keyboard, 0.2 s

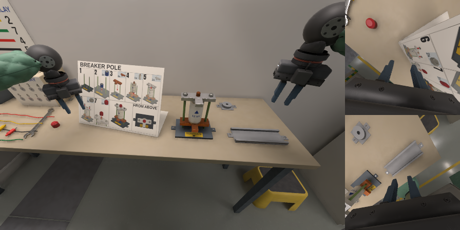R 372 241 369, 0 100 0, 87 0 -49, 27. L -429 342 452, 1 100 0, 84 0 54, 45. Camera 454, 0 64 77, 100 0 0

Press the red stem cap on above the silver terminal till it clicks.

L> a50 f14 w1 q2
